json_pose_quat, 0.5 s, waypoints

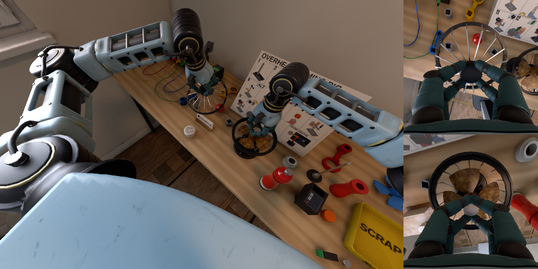R 461 -43 949, 0 0 -100, -53 -85 0, 0, tips 19 -3 129, 19 5 131, -19 4 130, -19 -4 130. L 497 197 1038, 37 -3 -93, -9 -100 0, 13, tips 20 14 129, 19 -15 130, -19 -16 130, -19 16 130. Base. Head 25 59. Camera 116 30 1382, 47 22 -85, 42 -91 0
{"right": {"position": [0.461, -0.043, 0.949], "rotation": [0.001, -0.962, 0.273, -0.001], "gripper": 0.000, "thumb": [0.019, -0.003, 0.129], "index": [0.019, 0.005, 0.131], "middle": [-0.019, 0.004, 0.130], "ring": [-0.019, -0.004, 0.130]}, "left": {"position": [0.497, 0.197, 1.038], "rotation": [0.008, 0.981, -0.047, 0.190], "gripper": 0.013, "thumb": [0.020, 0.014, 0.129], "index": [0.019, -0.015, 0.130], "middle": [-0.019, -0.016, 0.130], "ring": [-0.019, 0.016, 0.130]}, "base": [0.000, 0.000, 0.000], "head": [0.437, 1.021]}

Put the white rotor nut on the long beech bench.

{"right": {"position": [0.461, -0.044, 0.951], "rotation": [0.000, -0.921, -0.389, 0.000], "thumb": [0.019, 0.003, 0.126], "index": [0.019, -0.008, 0.124], "middle": [-0.019, -0.007, 0.124], "ring": [-0.019, 0.008, 0.124]}, "left": {"position": [0.497, 0.198, 1.038], "gripper": 0.000, "thumb": [0.018, -0.007, 0.119], "index": [0.019, 0.019, 0.109], "middle": [-0.019, 0.019, 0.108], "ring": [-0.019, -0.018, 0.109]}}
